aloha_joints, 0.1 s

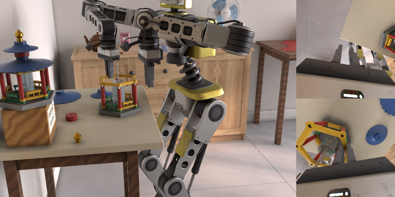R joints 105 34 -103 126 -82 79 -101, 321 -92 945, 0 0 -100, 19 -98 0, 11. L joints 110 79 -94 127 103 -100 39, 321 310 1013, 0 0 -100, -17 -98 0, 22. Torso joints 389. Base. Camera 825 1357 1358, -41 -85 -33, -90 44 -2
[1.926, 1.382, -1.646, 2.225, 1.790, -1.749, 0.684, 0.20, 1.839, 0.601, -1.805, 2.203, -1.440, 1.380, -1.767, 0.10, 0.389, 0.000, 0.000, 0.000]

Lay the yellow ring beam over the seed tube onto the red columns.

[1.926, 1.382, -1.646, 2.225, 1.790, -1.749, 0.684, 0.20, 1.828, 0.600, -1.814, 2.203, -1.457, 1.371, -1.763, 0.00, 0.389, 0.000, 0.000, 0.000]
